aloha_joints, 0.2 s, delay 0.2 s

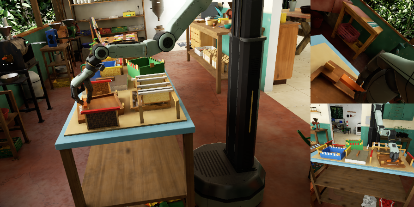R joints -16 42 54 -3 -60 5, 815 222 932, 0 0 -100, 98 20 0, 12, tips 20 38 148, 30 69 150, 8 69 150, -13 52 68. Torso joints 722. Base. Camera 537 1425 1403, -6 -91 -40, -99 10 -8
[-0.281, 0.735, 0.948, -0.052, -1.042, 0.087, 0.10, 0.020, 0.038, 0.148, 0.030, 0.069, 0.150, 0.008, 0.069, 0.150, -0.013, 0.052, 0.068, 0.722, 0.000, 0.000, 0.000]

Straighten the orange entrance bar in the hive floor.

[-0.271, 0.740, 0.911, -0.007, -1.005, 0.017, 0.00, 0.020, 0.048, 0.145, 0.030, 0.065, 0.148, 0.008, 0.064, 0.148, -0.013, 0.052, 0.068, 0.722, 0.000, 0.000, 0.000]
